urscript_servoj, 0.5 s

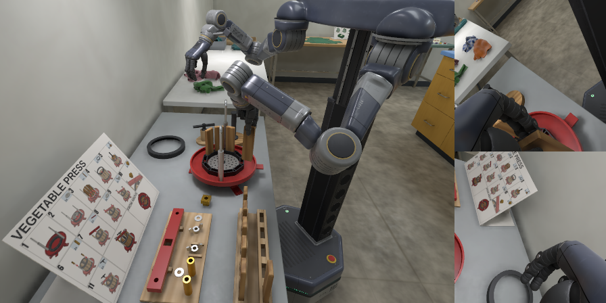R joints 94 69 -62 112 82 -86 -4, 397 -380 361, 0 0 -100, 97 26 0, 27, tips 15 26 125, 24 68 126, 6 68 125, -10 41 66, -21 39 60. L joints 15 60 -65 89 93 -99 -67, 352 -22 269, -1 0 -100, 73 68 0, 7, tips 15 -36 124, 24 -57 126, 6 -58 125, -10 -42 56, -22 -41 51. Torso joints 638. Base. Camera 755 598 666, -38 -74 -55, -89 45 1
servoj([1.6342, 1.2102, -1.0813, 1.9603, 1.4265, -1.4942, -0.0678]) # right
rq_move(183) # right
set_thumb([0.015, 0.026, 0.125]) # right
set_index([0.024, 0.068, 0.126]) # right
set_middle([0.006, 0.068, 0.125]) # right
set_ring([-0.010, 0.041, 0.066]) # right
set_little([-0.021, 0.039, 0.060]) # right
servoj([0.2654, 1.0473, -1.1362, 1.5456, 1.6312, -1.7240, -1.1673]) # left
rq_move(237) # left
set_thumb([0.015, -0.036, 0.124]) # left
set_index([0.024, -0.057, 0.126]) # left
set_middle([0.006, -0.058, 0.125]) # left
set_ring([-0.010, -0.042, 0.056]) # left
set_little([-0.022, -0.041, 0.051]) # left
set_torso([0.638])
set_base([0.000, 0.000, 0.0000])

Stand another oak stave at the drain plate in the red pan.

servoj([1.6341, 1.2103, -1.0809, 1.9616, 1.4270, -1.4944, -0.0664]) # right
rq_move(182) # right
set_little([-0.021, 0.039, 0.059]) # right
servoj([-0.0846, 1.1252, -1.1603, 1.2733, 1.6649, -1.7349, -1.4251]) # left
rq_move(255) # left
set_thumb([0.018, -0.055, 0.117]) # left
set_index([0.022, -0.047, 0.122]) # left
set_middle([0.006, -0.049, 0.121]) # left
set_ring([-0.011, -0.043, 0.056]) # left
set_little([-0.021, -0.041, 0.051]) # left
set_base([0.000, 0.000, -0.0001])
